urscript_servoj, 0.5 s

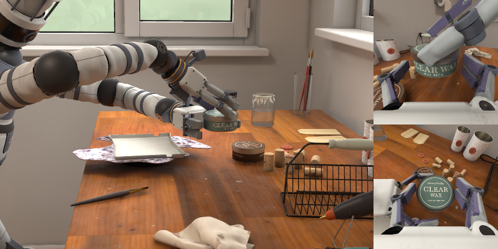R joints 147 45 75 96 79 48 31, 629 -158 154, 73 28 -62, 44 -89 11, 88. L joints 108 12 95 71 44 -1 34, 628 -158 107, 52 -86 -2, -86 -52 0, 112. Torso joints 311. Camera 410 -1655 452, 9 97 -22, 100 -9 1
servoj([2.5634, 0.7875, 1.3029, 1.6802, 1.3815, 0.8381, 0.5426]) # right
rq_move(68) # right
servoj([1.8892, 0.2097, 1.6525, 1.2334, 0.7618, -0.0145, 0.6018]) # left
rq_move(17) # left
set_torso([0.311])

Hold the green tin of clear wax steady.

servoj([2.5665, 0.7867, 1.3047, 1.6771, 1.3869, 0.8409, 0.5379]) # right
rq_move(106) # right
servoj([1.8887, 0.2096, 1.6535, 1.2337, 0.7615, -0.0136, 0.6013]) # left
rq_move(107) # left
